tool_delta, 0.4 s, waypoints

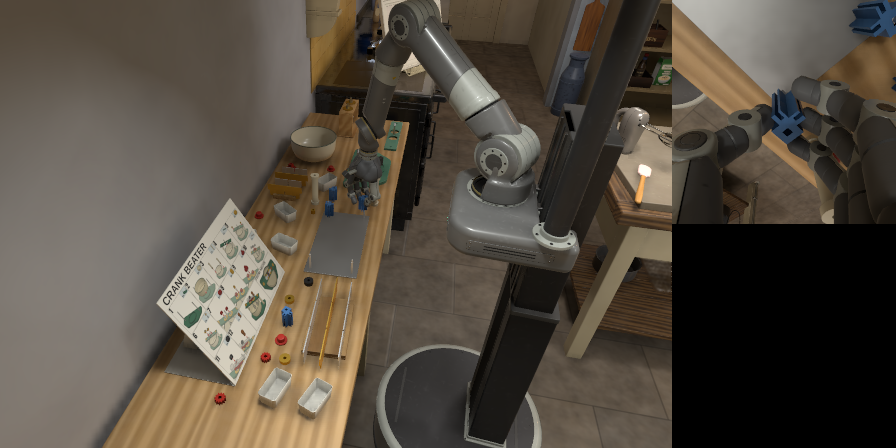R 109 936 1370, -2 100 5, -58 -5 82, 19, tips 0 -19 175, 30 15 176, 0 23 178, -30 15 177. Base. Camera 1036, 1 61 79, 100 -1 0

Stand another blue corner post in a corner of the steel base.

R500499532500500500485t500505498i500500500m500488496r500500500
